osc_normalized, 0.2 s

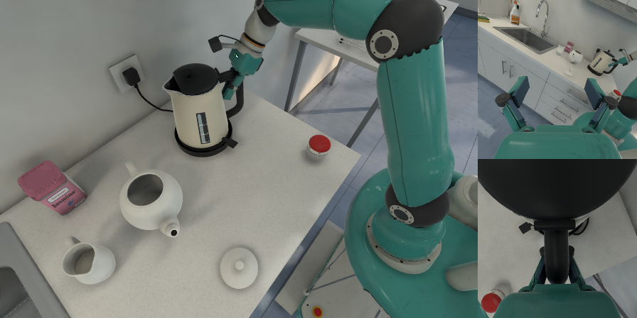R 81 -711 1047, 44 -20 -88, -41 -91 0, 3. L 387 61 1153, 37 -92 -11, -86 -38 33, 96. Camera 460 -349 1498, -43 -36 -83, -65 76 1

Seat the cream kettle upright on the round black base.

[0.002, -0.002, 0.001, 0.000, 0.000, 0.000, 0.13, 0.000, 0.000, 0.000, 0.000, 0.000, 0.000, -1.00]
